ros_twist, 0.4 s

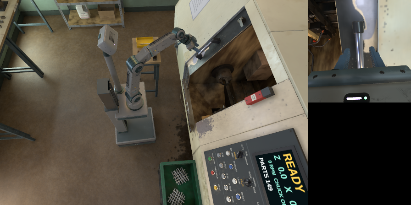R 582 162 519, 75 -5 -66, 5 100 -2, 46. Base. Camera 128 -704 1545, 7 41 -91, 99 -13 1

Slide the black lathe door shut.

twist: {linear: {x: 0.098, y: -0.008, z: -0.045}, angular: {x: 0.02, y: 0.00, z: 0.00}}
gripper: {position: 0.006}
cmd_vel: {linear: {x: 0.000, y: 0.000}, angular: {z: 0.000}}
